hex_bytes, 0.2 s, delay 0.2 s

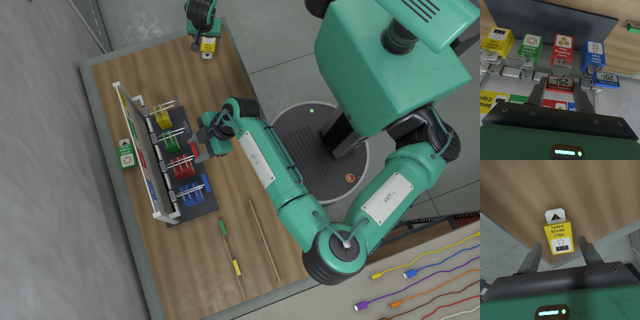R -108 1108 717, 1 99 17, -100 0 9, 68. L -113 921 252, -59 78 -22, 35 0 -94, 48. Base. Camera 2051, 1 97 24, 100 -1 0

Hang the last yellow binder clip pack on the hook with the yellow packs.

8018008C580080080062281E8068288008008009C6800800800
